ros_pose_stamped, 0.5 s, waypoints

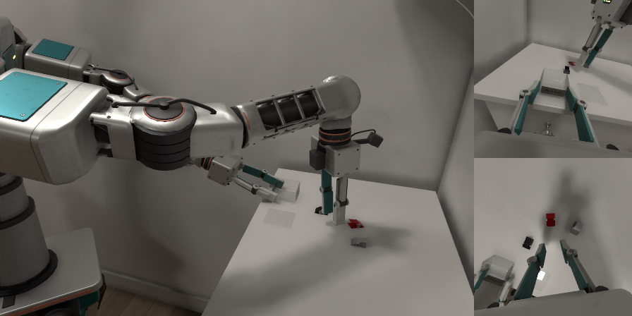R 748 -483 48, 10 -3 -99, -15 -99 1, 36. L 709 -293 18, 67 -67 -31, -71 -71 0, 63. Camera 264 -975 485, 40 82 -42, 90 -44 0
right_pose: {position: {x: 0.7485, y: -0.4831, z: 0.0476}, orientation: {x: 0.996, y: -0.074, z: 0.052, w: 0.011}}
right_gripper: {position: 0.0360}
left_pose: {position: {x: 0.7095, y: -0.2927, z: 0.0181}, orientation: {x: 0.747, y: -0.309, z: 0.544, w: 0.224}}
left_gripper: {position: 0.0628}

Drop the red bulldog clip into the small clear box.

right_pose: {position: {x: 0.8103, y: -0.4992, z: 0.0253}, orientation: {x: 0.972, y: -0.160, z: 0.171, w: 0.028}}
right_gripper: {position: 0.0155}
left_pose: {position: {x: 0.7092, y: -0.2924, z: 0.0181}, orientation: {x: 0.747, y: -0.309, z: 0.545, w: 0.224}}
left_gripper: {position: 0.0538}
